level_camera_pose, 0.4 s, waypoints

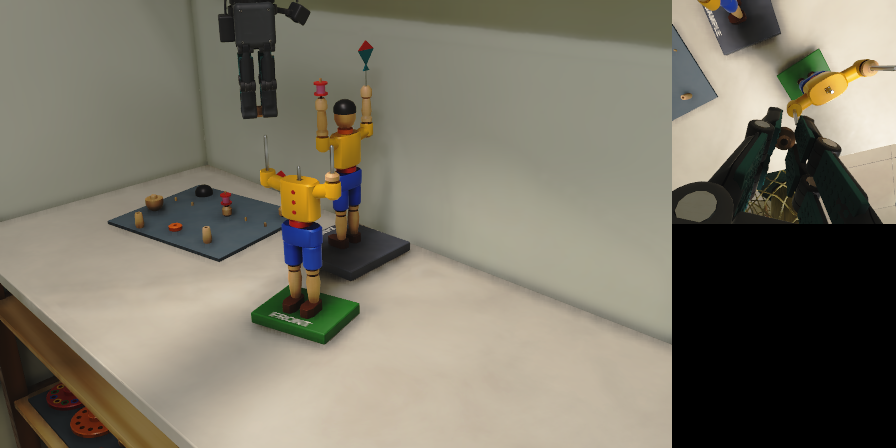R -122 253 1054, -1 100 0, 18 0 -98, 16. Base. Camera 598, -1 39 92, 100 3 0
R469563514499600500518500402016 B500500500

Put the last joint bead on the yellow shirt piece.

R472565510500600499518499402010
